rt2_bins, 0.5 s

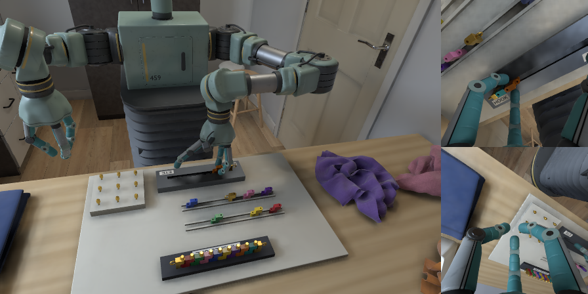R 417 -286 165, 0 0 -100, 1 100 0, 18, tips 0 -17 146, 14 9 146, -14 9 146. L 422 90 49, 13 -2 -99, -5 -100 1, 84, tips 0 111 126, 18 -9 147, -17 -8 147. Base. Camera 987 -84 584, -75 24 -62, 26 96 6

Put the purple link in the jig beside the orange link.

0 128 128 128 128 128 128 222 128 128 128 128 128 128 128 128 128 134 134 148 129 134 130 101 128 128 128 127 128 127 128 128 128 128 128 128
